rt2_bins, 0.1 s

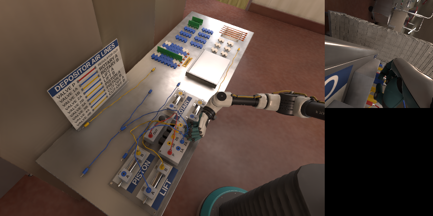R 490 -353 904, 91 17 -38, -17 98 3, 0, tips 15 36 105, 18 57 108, 6 45 63, -10 43 56, -22 42 51. Base. Camera 649 57 1688, -5 -58 -81, -100 0 7

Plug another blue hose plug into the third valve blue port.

0 128 128 130 128 128 128 255 128 128 128 128 128 128 128 128 128 128 128 128 128 128 128 128 128 128
